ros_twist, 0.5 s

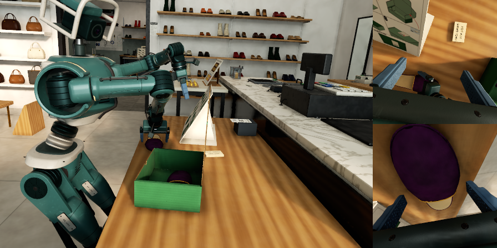R 300 230 27, -6 54 -84, -100 -10 1, 110. L 444 207 264, 26 2 -97, 7 -100 0, 100. Base. Camera 408 -1130 484, 3 96 -26, 100 -2 5

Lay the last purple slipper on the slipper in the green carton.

right_twist: {linear: {x: 0.000, y: 0.000, z: -0.016}, angular: {x: 0.00, y: 0.00, z: 0.01}}
right_gripper: {position: 0.106}
left_twist: {linear: {x: 0.001, y: 0.000, z: -0.001}, angular: {x: 0.00, y: 0.00, z: 0.00}}
left_gripper: {position: 0.100}
cmd_vel: {linear: {x: 0.000, y: 0.000}, angular: {z: 0.000}}
